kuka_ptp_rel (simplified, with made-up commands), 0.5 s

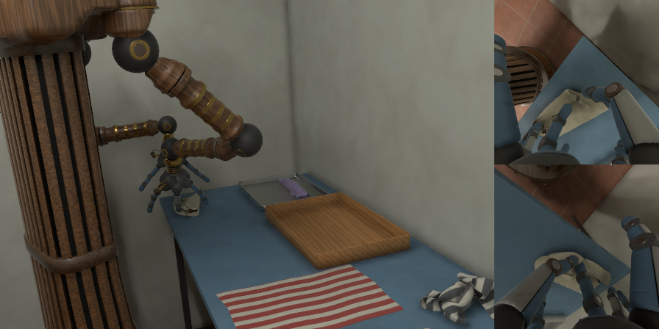R joints 17 48 -113 105 30 -69 41, 401 197 39, 16 30 -94, 44 83 34, 0, tips 0 -11 182, 116 0 177, 1 6 182, -116 0 177. L joints 91 44 -113 116 40 -94 -85, 479 341 67, 0 0 -100, 46 89 0, 33, tips 0 27 179, 146 0 157, 0 -26 178, -145 0 158. Torso joints 513. Base. Camera -579 -1548 725, 59 76 -26, 77 -63 -8

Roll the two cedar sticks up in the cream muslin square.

L: PTP_REL {A1 0.28, A2 -1.08, A3 -3.13, A4 -1.03, A5 -2.14, A6 1.96, A7 1.27}
L: GRIP(33.8)
